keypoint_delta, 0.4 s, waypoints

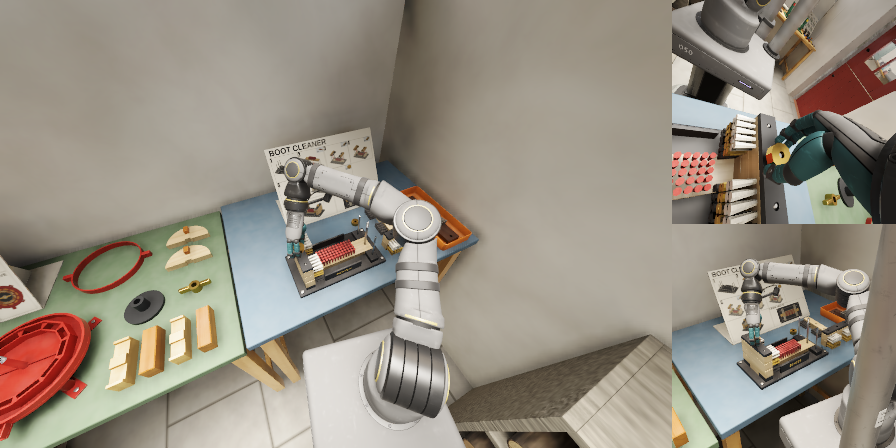R -105 519 383, 0 100 0, -23 0 -97, 30, tips 13 17 105, 20 60 106, 6 60 106. Base. Camera 658, 0 74 68, 100 0 0

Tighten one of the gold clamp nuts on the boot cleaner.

R500497500475500480524500519t499500500i500491500m500496500 B501500499
